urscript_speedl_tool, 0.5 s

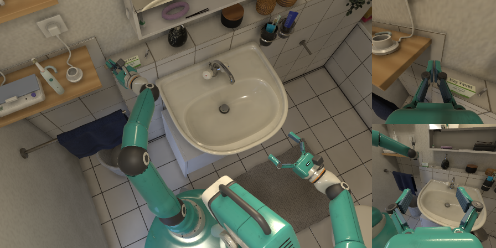R 319 983 294, -71 7 70, 70 -6 71, 96. L -300 1021 635, -72 22 66, 68 1 74, 1. Camera 2135, 0 94 35, 100 0 0

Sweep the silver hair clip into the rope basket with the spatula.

speedl(in_tool([0.000, 0.000, 0.000, 0.00, 0.00, 0.00]), a=5) # right
rq_move(0) # right
speedl(in_tool([0.002, 0.069, -0.125, -0.45, -0.31, 0.19]), a=5) # left
rq_move(254) # left
